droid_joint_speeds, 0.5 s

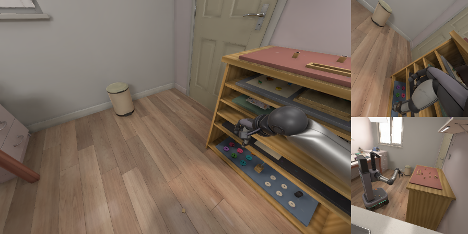R joints 115 82 87 123 -100 -78 42, 450 -252 659, 0 0 -100, 100 0 0, 39, tips 12 4 105, 12 75 106, 5 37 62, -8 34 55. Torso joints 347. Base. Head 0 40. Camera 135 -2 1030, 77 0 -64, 0 -100 0

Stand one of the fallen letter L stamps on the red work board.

[0.03, 0.00, -0.03, -0.01, 0.00, 0.00, 0.00, 0.51, 0.000, 0.000, 0.000, 0.000, 0.000, 0.000, 0.000, 0.000, 0.000, 0.000, 0.000, 0.000, -0.098, 0.000, 0.000, 0.000, 0.00, 0.00]
